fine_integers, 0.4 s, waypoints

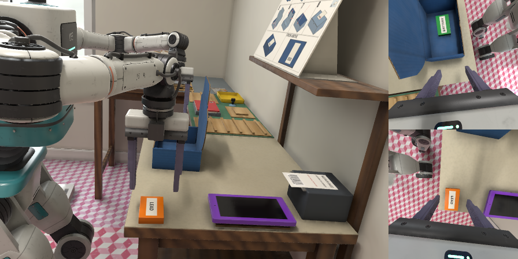R 370 -274 67, 1 1 -100, 99 -13 1, 85. L 457 210 97, -3 -28 -96, -99 12 0, 76. Base. Camera 322 -928 424, 18 93 -32, 98 -16 9
36994,-27396,6690,-23542,-20746,-223,8544,45721,21008,9708,19307,-21873,2750,7570,0,0,0

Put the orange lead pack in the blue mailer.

36606,-28770,6226,-22734,-21706,-55,8544,45745,21039,9684,19312,-21879,2739,7570,0,0,0
